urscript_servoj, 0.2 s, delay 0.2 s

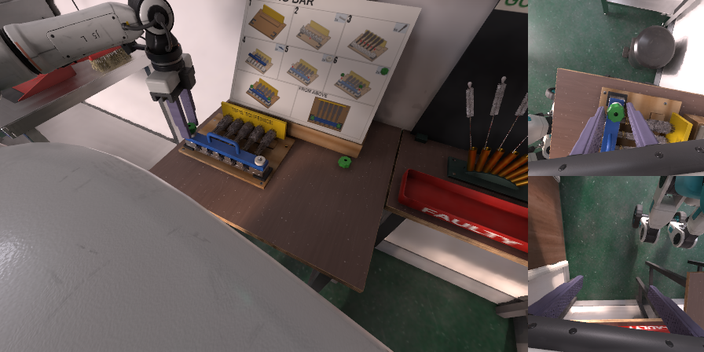R joints 117 76 -87 120 -69 112 -132, 330 -345 224, 0 0 -100, 0 100 0, 128. L joints 44 86 -40 102 -92 95 133, 379 496 73, 0 0 -100, 88 48 0, 43. Torso joints 258. Base. Head 38 52. Camera 129 46 460, 49 38 -78, 62 -79 0
servoj([2.0447, 1.3339, -1.5198, 2.0970, -1.1983, 1.9483, -2.3033]) # right
rq_move(0) # right
servoj([0.7641, 1.5041, -0.6948, 1.7745, -1.6030, 1.6508, 2.3152]) # left
rq_move(170) # left
set_torso([0.258])
set_base([0.000, 0.000, 0.0000])
set_head([0.6627, 0.9021])

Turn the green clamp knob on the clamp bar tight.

servoj([0.7552, 1.5025, -0.6845, 1.7705, -1.6016, 1.6537, 2.8969]) # left
rq_move(250) # left
set_base([0.000, 0.000, -0.0002])
